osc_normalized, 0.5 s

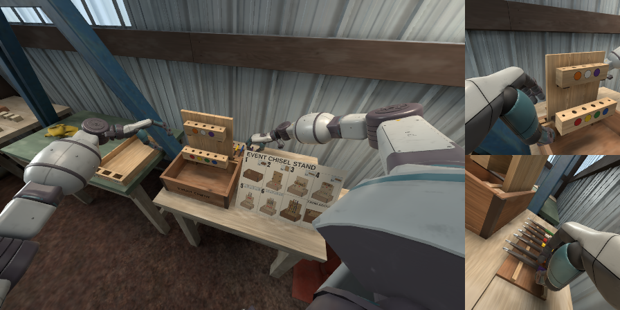R 686 -553 49, 21 15 -97, 75 61 26, 17, tips 21 39 153, 30 77 155, 6 77 154. L 810 -77 259, -30 -56 -77, -53 77 -36, 69, tips 21 -13 153, 30 -102 154, 6 -103 154. Base. Head -32 44. Camera 122 -44 735, 61 -38 -69, -53 -85 0

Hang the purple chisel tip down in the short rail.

[-0.003, 0.002, -0.050, 0.000, 0.000, 0.000, 0.70, 0.000, 0.000, 0.000, 0.000, 0.000, 0.000, 0.000, 0.000, 0.000, 0.000, 0.000, 0.000, 0.000, 0.000, 0.000, -0.16, 0.000, 0.000, 0.000, 0.000, 0.000, 0.000, 0.000, 0.000, 0.000, 0.000, 0.000, 0.000, 0.000, 0.000]
